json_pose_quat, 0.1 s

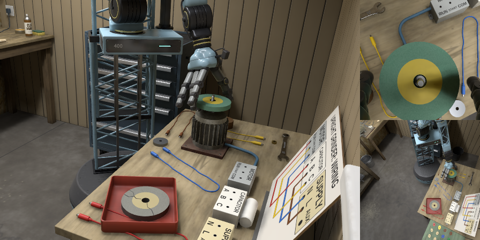R 630 204 175, 36 15 -92, 42 -91 2, 152, tips 0 -89 177, 30 123 159, 0 89 178, -30 121 160. Base. Camera 1642 -234 575, -87 28 -40, 28 96 7
{"arm": {"position": [0.630, 0.204, 0.175], "rotation": [0.035, -0.957, -0.211, -0.195], "gripper": 0.152, "thumb": [0.000, -0.089, 0.177], "index": [0.030, 0.123, 0.159], "middle": [0.000, 0.089, 0.178], "ring": [-0.030, 0.121, 0.160]}, "base": [0.000, 0.000, 0.000]}

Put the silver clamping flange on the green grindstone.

{"arm": {"thumb": [0.000, -0.093, 0.176], "index": [0.030, 0.124, 0.157], "middle": [0.000, 0.091, 0.178], "ring": [-0.030, 0.125, 0.157]}}
